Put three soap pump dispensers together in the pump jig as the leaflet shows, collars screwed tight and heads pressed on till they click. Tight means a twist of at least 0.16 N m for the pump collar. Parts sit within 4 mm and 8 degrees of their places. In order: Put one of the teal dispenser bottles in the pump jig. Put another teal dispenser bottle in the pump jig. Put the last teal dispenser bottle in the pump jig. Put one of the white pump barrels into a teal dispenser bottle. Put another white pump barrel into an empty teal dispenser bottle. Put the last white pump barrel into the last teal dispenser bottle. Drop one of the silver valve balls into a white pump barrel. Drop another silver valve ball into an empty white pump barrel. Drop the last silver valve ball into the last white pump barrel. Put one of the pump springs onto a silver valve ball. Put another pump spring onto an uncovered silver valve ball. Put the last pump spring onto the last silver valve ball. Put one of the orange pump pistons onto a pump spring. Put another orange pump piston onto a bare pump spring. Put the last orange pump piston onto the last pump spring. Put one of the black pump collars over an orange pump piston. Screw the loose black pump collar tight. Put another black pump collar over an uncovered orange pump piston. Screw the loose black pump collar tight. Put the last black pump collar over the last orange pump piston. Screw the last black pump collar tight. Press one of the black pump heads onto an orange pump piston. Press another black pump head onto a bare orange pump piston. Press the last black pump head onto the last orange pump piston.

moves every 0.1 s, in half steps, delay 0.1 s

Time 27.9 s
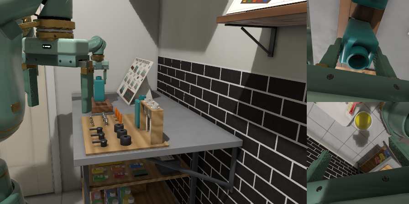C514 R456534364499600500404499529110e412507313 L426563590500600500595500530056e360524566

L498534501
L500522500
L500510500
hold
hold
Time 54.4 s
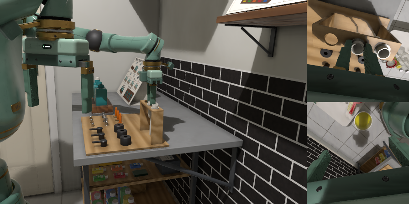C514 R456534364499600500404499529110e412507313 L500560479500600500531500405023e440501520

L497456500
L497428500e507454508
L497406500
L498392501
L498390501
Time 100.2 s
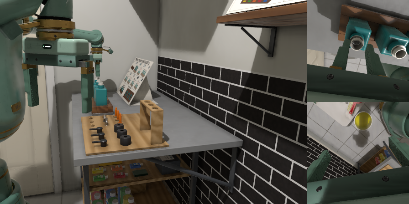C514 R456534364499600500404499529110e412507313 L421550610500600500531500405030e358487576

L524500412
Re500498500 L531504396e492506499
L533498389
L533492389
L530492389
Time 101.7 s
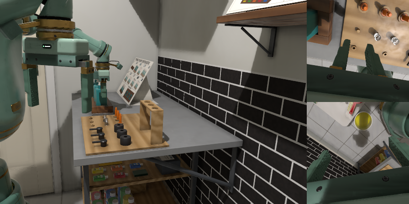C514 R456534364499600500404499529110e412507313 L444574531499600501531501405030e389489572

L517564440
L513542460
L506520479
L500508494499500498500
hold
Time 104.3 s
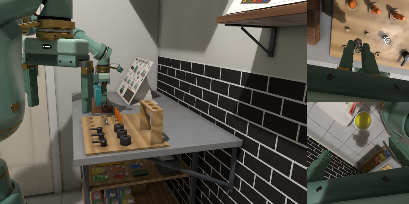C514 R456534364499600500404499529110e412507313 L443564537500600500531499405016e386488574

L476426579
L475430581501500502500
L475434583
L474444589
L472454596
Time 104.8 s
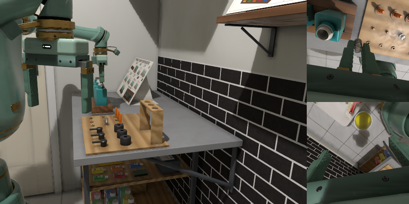C514 R456534364499600500404499529110e412507313 L436547559500600499531499405016e367485576

L472470602
L470482606e459508499
Re500500500 L469496604e468512496
L471502600503500500500e476510497
L476504579
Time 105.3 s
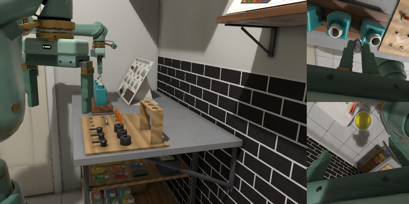C514 R456534364499600500404499529110e412506313 L429544584500600499531499405016e357487576

L482506555
L492504528
L498502510
L498500501
hold
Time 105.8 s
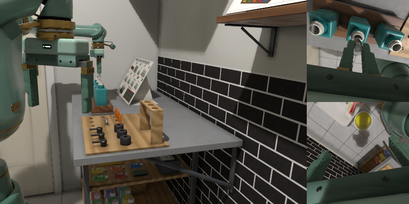C514 R456534364499600500404499529110e412507313 L427545591500600500531500405016e356487575

hold
L499506498
L497512500
L497514500
L498514501
L500520500
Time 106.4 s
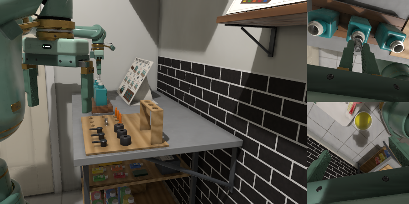C514 R456534364499600500404499529110e412507313 L427548591500600500531500405016e356487575

L500526500
L500528500
L500522500
L499512498
hold
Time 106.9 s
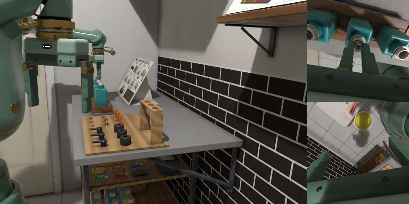C514 R456534364499600500404499529110e412507313 L427554591500600500531500405016e357487576

hold
hold
L500500500500500500514
hold
hold
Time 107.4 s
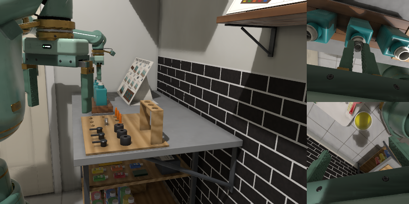C514 R456534364499600500404499529110e412507313 L427554591500600500531500405030e357487576

hold
L500496500
L500480494
L504466480
L515480447
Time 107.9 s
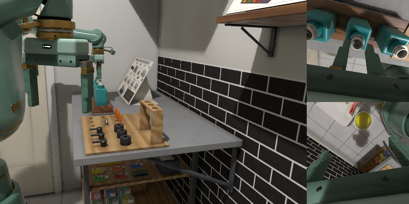C514 R456534364499600500404499529110e412507313 L427551589500600500531500405030e356487576

L526500414
L533504394
L531500390
L530506389
L530516391
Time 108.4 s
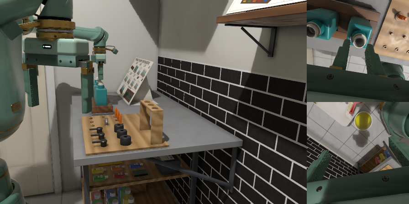C514 R456534364499600500404499529110e412507313 L435551563500600501531501405030e364486576

L531532396497500500500
L531546401
L528556407e577502491
L526562408
L527562410
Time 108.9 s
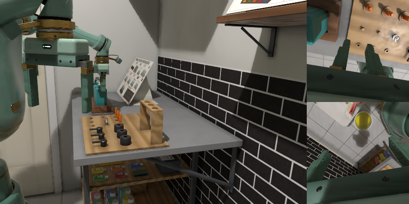C514 R456534364499600500404499529110e412507313 L443564536500600501531501405030e385487574

L525564410
L526564411
L526560414
L520548429
L515534453499500498500e546514470
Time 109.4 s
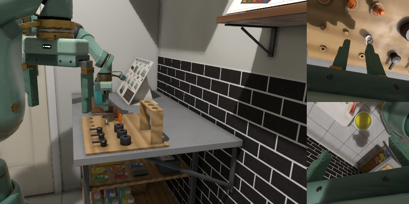C514 R456534364499600500404499529110e412507313 L449580514500600501531501405030e407494564

L507518478
hold
hold
hold
L500516500
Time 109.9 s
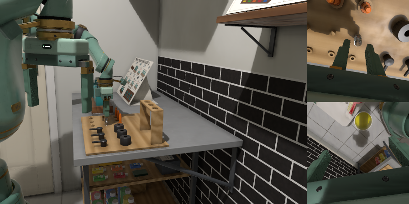C514 R456534364499600500404499529110e412507313 L450582511500600500531500405030e410494562

L500530500
L500528500
L500518500
hold
hold
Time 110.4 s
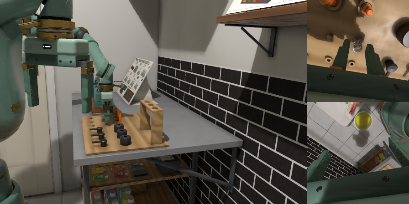C514 R456534364499600500404499529110e412507313 L451588511500600500531500405030e412497561

hold
L500500500500500500470
hold
hold
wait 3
L497480500
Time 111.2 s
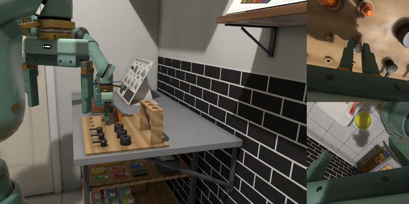C514 R456534364499600500404499529110e412507313 L451588511500600500531500405016e412497561

L497458503
L493434519
L489422539
L482426561
L476438579
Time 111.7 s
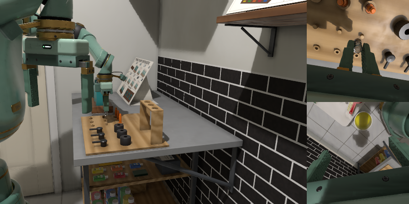C514 R456534364499600500404499529110e412507313 L449573516501600500531500405016e402489568

L473444587
L473446590
L474446589
L475446590
L475444590
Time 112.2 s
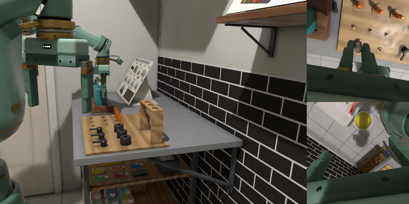C514 R456534364499600500404499529110e412507313 L442557542500600499531499405016e379486575

L473446590
L472454593
L475462590
L479474574503500500500
L484488551
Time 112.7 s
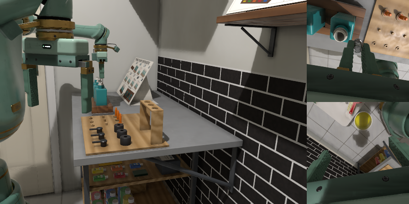C514 R456534364499600500404499529110e412507313 L435546565500600499531499405016e363486576

L491496526
hold
hold
L500500500
hold
L500498500500500494500
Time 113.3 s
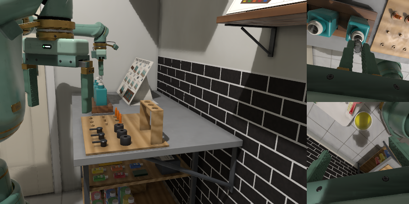C514 R456534364499600500404499529110e412507313 L434545568500600500531500405016e362486576

L499498498504500489500
Re500498500 L497498500507500478500e459514496
L497498500509500471500
L497496500511500467500
L496496498511500464500
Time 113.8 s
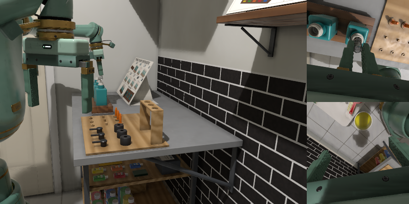C514 R456534364499600500404499529110e412506313 L434545568518598506531500405016e351489575

L497496497511500464500
L497494497511500467500e441528478
L499494498507500475500
L499496498504500483500
hold
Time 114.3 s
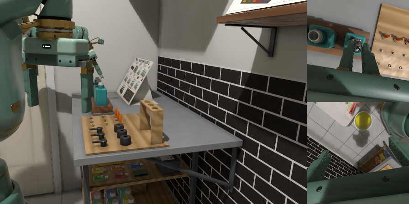C514 R456534364499600500404499530110e412506313 L434544568545588514531500405016e337495570

hold
L500500500500500500500
hold
hold
L499506498
L497514497
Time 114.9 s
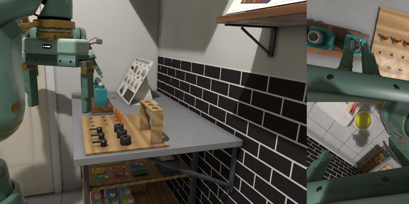C514 R456534364499600500404499529110e412506313 L433545567546588515531500405016e336495570

L497518497
L497518500
L498520501
L499526498
L500526500e500506500
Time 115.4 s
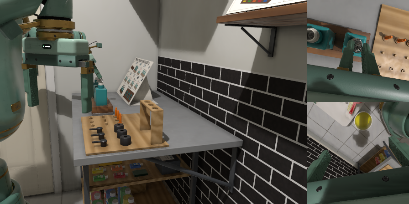C514 R456534364499600500404499529110e412506313 L433550567546588515532500405016e336495570

L499524498e503506500
L500518500e503504500
hold
hold
hold
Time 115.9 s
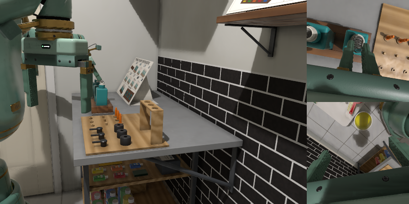C514 R455534364499600500404499529110e412506313 L433552567547587516532500405016e336496569

L503504500
L503492500
L503478500
L500464500
L497466500
L497474500e496504498
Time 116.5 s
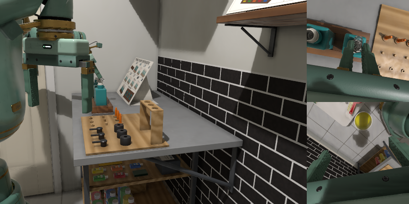C514 R455534364499600500404499529110e412506313 L433546567546588515531500405016e336495569

L500486500
hold
hold
hold
L500512500
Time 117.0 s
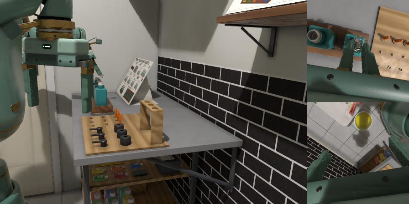C514 R456534364499600500404499529110e412506313 L433544567546588515531500405016e336495569

L501526502
L501532502
L500530500
L499526498
L497524497
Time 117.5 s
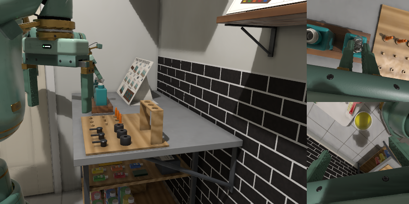C514 R455534364499600500404499529110e412506313 L433551567547587515532500405016e336495570

L500522500
hold
hold
hold
L498498501e500504500
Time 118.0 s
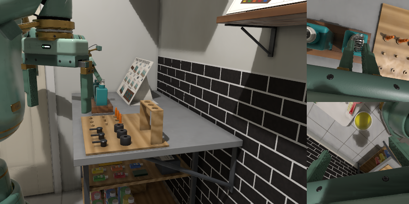C514 R455534364499600500404499529110e412506313 L433553567547587515531500405016e337495570

L498486501e500502500
L501472502
L499462498
L499466498
L500474500
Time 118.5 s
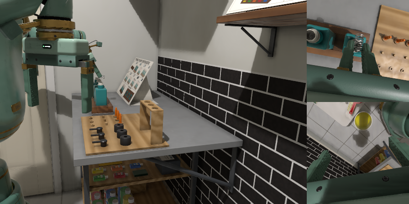C514 R455534364499600500404499529110e412506313 L433545567546588515531500405016e336495570

hold
L500496500
hold
hold
L504506502503500495500e493516495
L508514503505500488500e485520492
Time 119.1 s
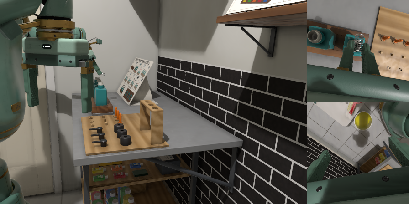C514 R456534364499600500404499529110e412506313 L434545567547587516531500405016e336496569

L511516504505500485500
L510516502505500485500
L506508500
hold
hold
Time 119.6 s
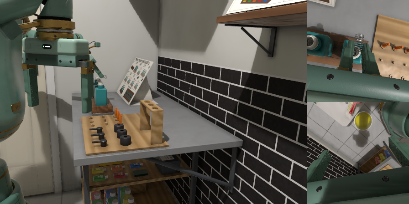C514 R456534364499600500404499529110e412506313 L436548568555581518532500405016e334498568

hold
L498498501498508510500
L497496503496518522500
L496496501494524532500
L496494501492526536500
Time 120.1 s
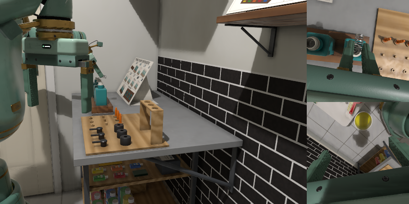C514 R456534364499600500404499529110e412506313 L435547568542590509518501402016e338494571

L496492498493530541500
L494492500497534545500
L496494501501536550500
L496496501502536551500
L496496501508536552500
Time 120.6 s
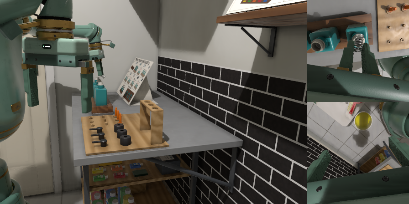C514 R456534364499600500404499529110e412506313 L434546568501600500486500401016e358487576

L496498501511538552500
L496500501515538551500
L496502501518536548500
L496504501521534545500e584488487
L497504500523534544500
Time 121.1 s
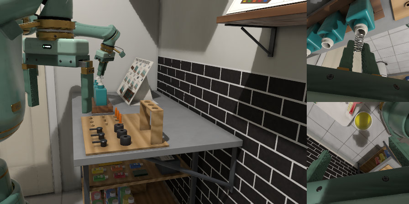C514 R456534364499600500404499529110e412506313 L433546569461590521453500412016e383484574

L498502501524532537500
L497506500523530533500
L497506500521524527500
L497504500517520522500
L499500498509512511500
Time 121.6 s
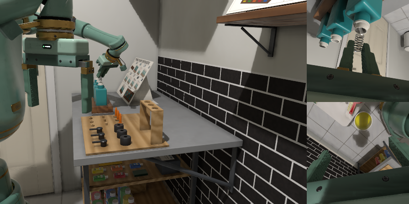C514 R456534364499600500404499529110e412506313 L433547569448572545435500424016e398483570

L499500498503504503500
hold
hold
L500502500
L502506499
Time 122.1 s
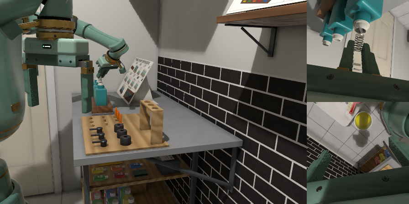C514 R456534364499600500404499529110e412506313 L433548569447571547433500426016e399483569

L500506500
L500506500
L500512500
L500518500
L500516500
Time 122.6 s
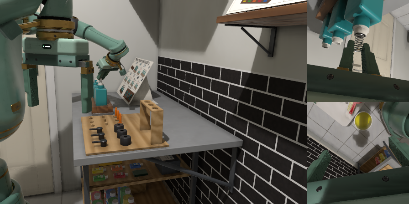C514 R456534364499600500404499529110e412506313 L433551569447571547433500426016e399485569

L500512500
L500506500
hold
L497500500
L497500500
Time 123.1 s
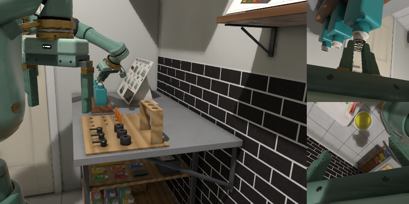C514 R456534364499600500404499529110e412506313 L433552569448571547433500426016e400486569

L498500501500500500514
hold
hold
hold
L499496498
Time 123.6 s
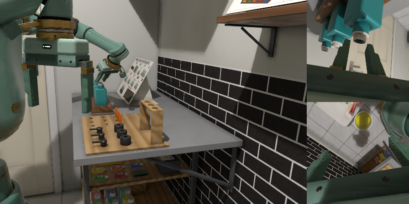C514 R456534364499600500404499529110e412506313 L433552569448571547433500426030e399486569

L499486498
L500470500
L500450500
L500444497500496497500e497454500
L507476486504474483500e499468498
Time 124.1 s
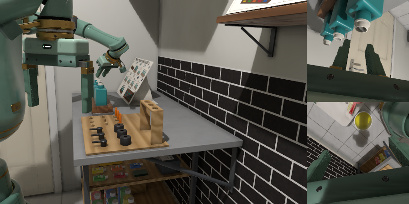C514 R456534364499600500404499529110e412506313 L433543569448572547434501425030e398479569

L519520473507450465500
L537558457503434452500
L551578442498428440500
L558588436490426434500
L561588433482430431500
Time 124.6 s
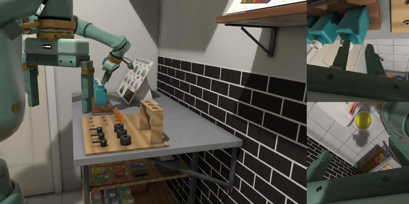C514 R456534364499600500404499529110e412506313 L445561554470594517500518402030e398484569

L564584436477440435500
L561576439477452443500
L544560453484472463500
L528542468
L514522483
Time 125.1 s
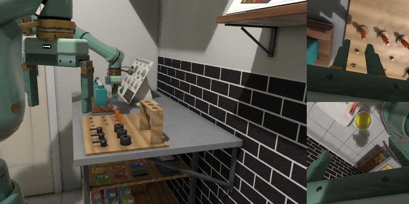C514 R456534364499600500404499529110e412506313 L456577542499600500532500405030e396491570

hold
hold
hold
hold
L502532499
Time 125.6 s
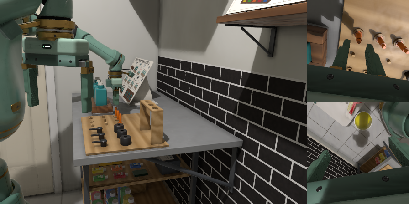C514 R456534364499600500404499529110e412506313 L457578542500600500531500405030e397492570

L500562497e522518489
L500556497
L502530499
L498512501
hold
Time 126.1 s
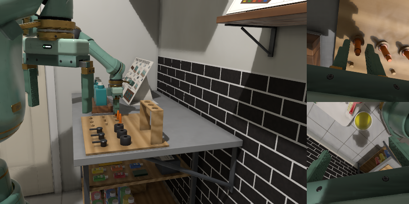C514 R456534364499600500404499529110e412506313 L457588542500600500531500405030e401495567

hold
L499500498502500499470
hold
L500498500500500500500
L500498500
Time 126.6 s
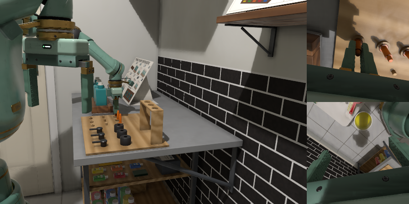C514 R456534364499600500404499529110e412506313 L457588542500600500531500405011e401495568

hold
hold
L498480501
L497458505
L489434518
L479416534
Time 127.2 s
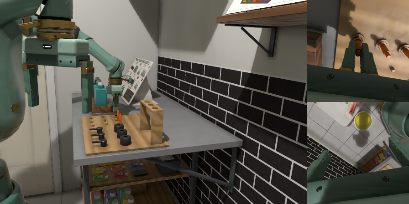C514 R456534364499600500404499529110e412506313 L456582542500600500531500405011e397492570

L471412552
L466418562
L464422566
L466422567
L464426568
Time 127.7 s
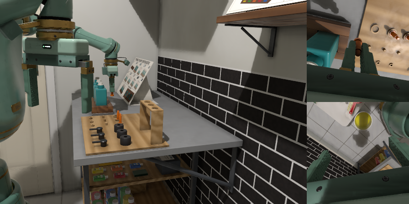C514 R456534364499600500404499529110e412507313 L448558559501600500531500405011e378486575

L460430572
L455448582
L451468590
L450484594
L450494597
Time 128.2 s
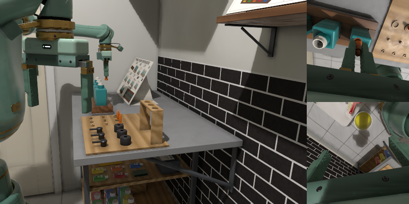C514 R456534364499600500404499529110e412507313 L436546581500600499531499405011e363486576

L450498597
L450500594
Re500498500 L450500594e480510499
L451498593
L463498573
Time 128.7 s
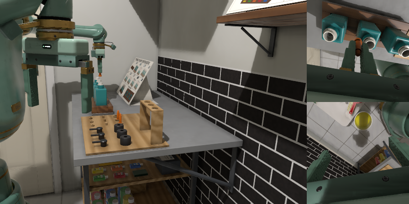C514 R456534364499600500404499529110e412506313 L424546604500600499531499405011e357487576

L474500549
L487498525
L495498507503500500500
hold
hold
